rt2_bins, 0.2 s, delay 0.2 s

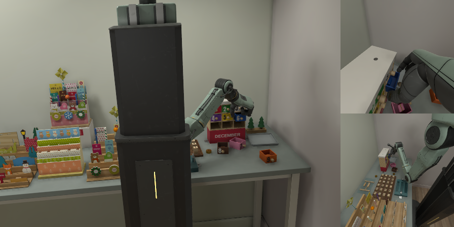R 471 -425 169, 46 4 -89, 10 -100 0, 44, tips 20 13 148, 20 99 150, 8 52 86, -13 48 77. Base. Camera -1219 -98 781, 94 3 -33, 1 -100 -5

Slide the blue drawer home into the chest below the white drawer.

0 116 117 124 128 128 128 159 128 128 128 128 128 128 128 128 128 128 128 129 128 128 128
